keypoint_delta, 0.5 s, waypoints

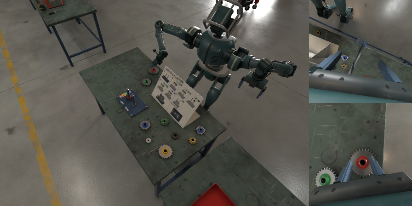R -15 1132 1310, -40 86 30, 60 0 80, 50. L 580 835 718, 0 100 1, 73 1 -68, 110. Base. Camera 1213, -1 80 60, 100 1 0

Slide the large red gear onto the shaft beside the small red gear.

R499552501 L500500500 B500500500
